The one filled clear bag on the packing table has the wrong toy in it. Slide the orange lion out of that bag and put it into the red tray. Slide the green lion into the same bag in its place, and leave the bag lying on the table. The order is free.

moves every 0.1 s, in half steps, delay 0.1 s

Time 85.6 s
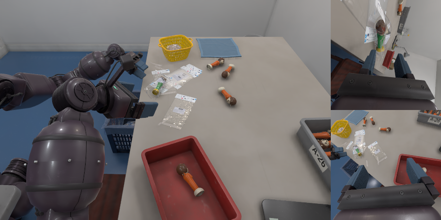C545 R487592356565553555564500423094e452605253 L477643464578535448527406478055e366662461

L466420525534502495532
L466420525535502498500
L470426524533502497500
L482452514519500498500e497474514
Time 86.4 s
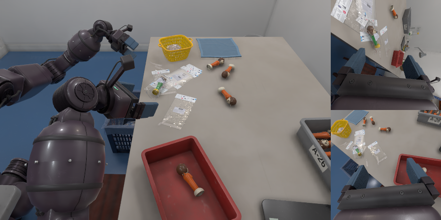C545 R487592356565553555564500423094e452605253 L468622471578547460524417449094e361647471

L500502500
hold
L500500500
hold
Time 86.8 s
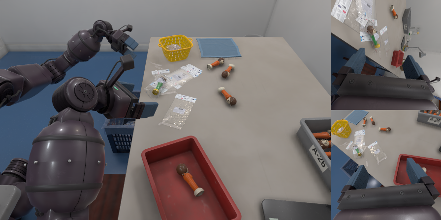C545 R487592356565553555564500423094e452605253 L468622471579547460523417449094e361647471

hold
hold
hold
hold
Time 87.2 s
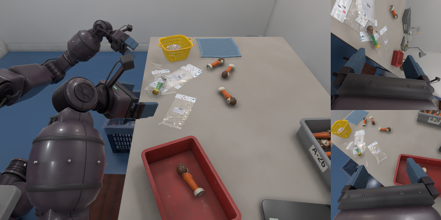C545 R487592356565553555564500423094e452605253 L468622471579547460523417449094e361647471

hold
hold
hold
hold
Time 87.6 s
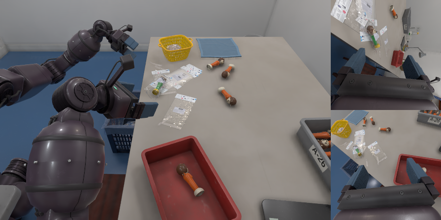C545 R487592356565553555564500423094e452605253 L468622471579547460523417449094e361647471

done
